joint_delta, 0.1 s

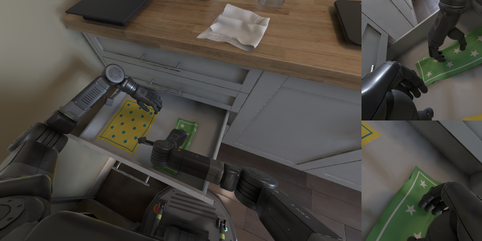R joints 48 -8 -83 84 -7 -96 90, 406 139 507, 0 0 -100, 99 -16 0, 54, tips 15 12 124, 21 81 125, 4 81 125, -12 82 121, -28 84 109. L joints 52 51 -38 88 94 -80 -71, 502 274 613, -1 0 -100, 0 100 0, 26, tips 15 -26 124, 21 -67 126, 4 -67 125, -13 -68 122, -27 -70 109. Torso joints 110. Base. Head 14 46. Camera 210 22 1154, 44 17 -88, 23 -97 -7

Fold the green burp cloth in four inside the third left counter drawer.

R502497498493502501506501t500500500i500500500m500500500r500500500l500500500 L500500500501500500500499t500500500i500499500m500500500r500500500l500500500 B500500500
